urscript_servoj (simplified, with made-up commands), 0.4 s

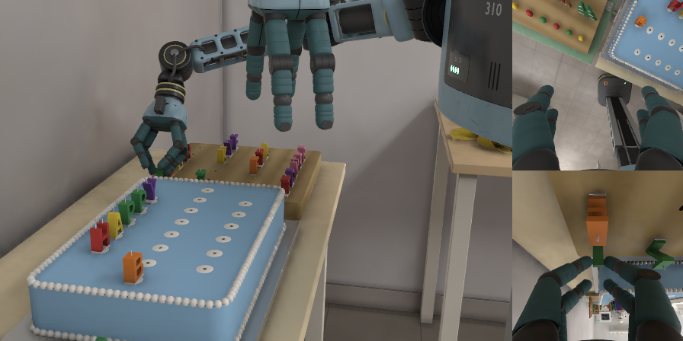R joints 67 66 -79 67 -58 65 12, 550 -376 934, 23 54 -81, -92 40 0, 14, tips 19 -14 131, 19 16 131, -19 16 131, -19 -16 131. L joints 130 50 -109 100 -64 98 -42, 452 224 1185, 0 0 -100, 0 -100 0, 112, tips 19 66 131, 19 -66 131, -19 -66 131, -19 66 131. Torso joints 747. Base. Camera 603 815 1314, -19 -93 -31, -98 20 1
right: servoj([1.1680, 1.1460, -1.3863, 1.1780, -1.0176, 1.1263, 0.2170])
right: rq_move(223)
right: set_thumb([0.019, -0.014, 0.131])
right: set_index([0.019, 0.016, 0.131])
right: set_middle([-0.019, 0.016, 0.131])
right: set_ring([-0.019, -0.016, 0.131])
left: servoj([2.2618, 0.8716, -1.9056, 1.7448, -1.1108, 1.7041, -0.7405])
left: rq_move(0)
left: set_thumb([0.019, 0.066, 0.131])
left: set_index([0.019, -0.066, 0.131])
left: set_middle([-0.019, -0.066, 0.131])
left: set_ring([-0.019, 0.066, 0.131])
set_torso([0.747])
set_base([0.000, 0.000, 0.0000])

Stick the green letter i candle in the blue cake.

right: servoj([1.1655, 1.1430, -1.3868, 1.1736, -1.0187, 1.1237, 0.2151])
right: rq_move(226)
right: set_thumb([0.019, -0.013, 0.131])
right: set_index([0.019, 0.015, 0.131])
right: set_middle([-0.019, 0.011, 0.131])
right: set_ring([-0.019, -0.013, 0.131])
left: servoj([2.2614, 0.8707, -1.9057, 1.7438, -1.1108, 1.7041, -0.7408])
set_base([0.000, 0.000, -0.0002])
